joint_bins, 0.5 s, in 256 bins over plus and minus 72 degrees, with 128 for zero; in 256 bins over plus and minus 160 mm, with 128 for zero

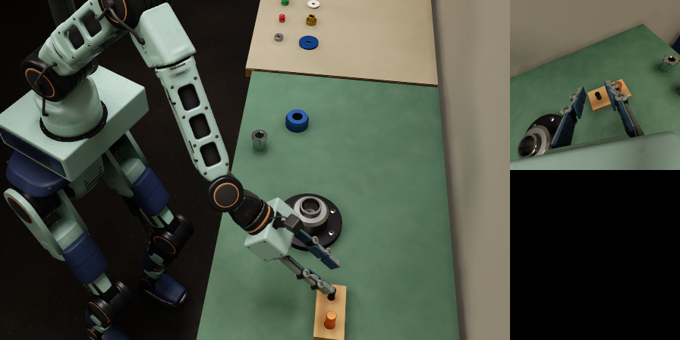R joints -5 39 -16 110 119 28 48, 682 -7 112, 70 21 -68, 29 -96 0, 46. Torso joints 394. Camera 887 -570 1138, -35 53 -77, 84 55 0

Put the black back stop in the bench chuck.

126 138 127 123 138 131 121 59 128
